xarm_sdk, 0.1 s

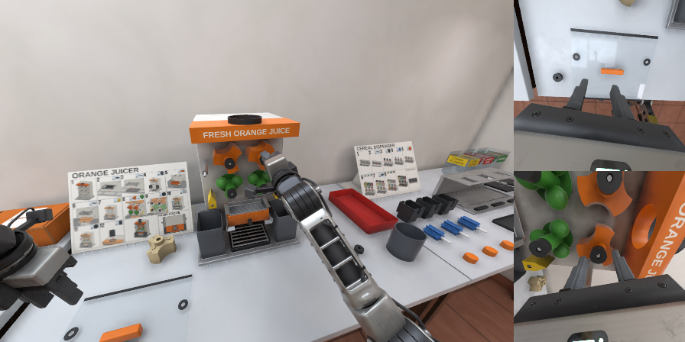R 607 -84 347, 98 18 0, -6 35 94, 44. L 353 341 193, 15 0 -99, 0 -100 0, 42. Base. Camera 132 -9 541, 90 -8 -42, -9 -100 0
right.set_servo_cartesian([607.3, -83.8, 346.8, 89.9, 20.7, 100.1])
right.set_gripper_position(343)
left.set_servo_cartesian([353.3, 340.7, 193.2, 179.8, -8.5, 0.1])
left.set_gripper_position(321)
base.move(0.0, 0.0, 0.0)

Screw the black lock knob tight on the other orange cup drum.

right.set_servo_cartesian([620.5, -82.1, 345.7, 89.9, 20.8, 100.1])
left.set_servo_cartesian([353.2, 340.7, 193.2, 179.8, -8.5, 0.1])
base.move(0.1, 0.0, 0.0)
